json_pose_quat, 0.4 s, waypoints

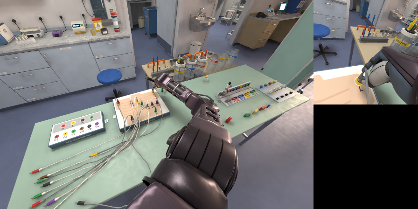R 457 -576 932, 40 11 -91, 30 -96 1, 4, tips 13 27 105, 13 51 106, 5 36 61, -8 34 54, -18 33 49. Base. Head -56 48. Camera 94 -70 1448, 37 -56 -74, -83 -55 0
{"arm": {"position": [0.457, -0.576, 0.932], "rotation": [0.024, -0.966, -0.148, -0.209], "gripper": 0.004, "thumb": [0.013, 0.027, 0.105], "index": [0.013, 0.051, 0.106], "middle": [0.005, 0.036, 0.061], "ring": [-0.008, 0.034, 0.054], "little": [-0.018, 0.033, 0.049]}, "base": [0.000, 0.000, 0.000], "head": [-0.986, 0.830]}

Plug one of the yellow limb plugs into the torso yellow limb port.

{"arm": {"position": [0.458, -0.575, 0.940], "rotation": [0.010, -0.986, -0.151, -0.074], "gripper": 0.000, "thumb": [0.012, 0.035, 0.105], "index": [0.014, 0.041, 0.105], "middle": [0.005, 0.037, 0.063], "ring": [-0.008, 0.034, 0.056], "little": [-0.018, 0.033, 0.050]}}
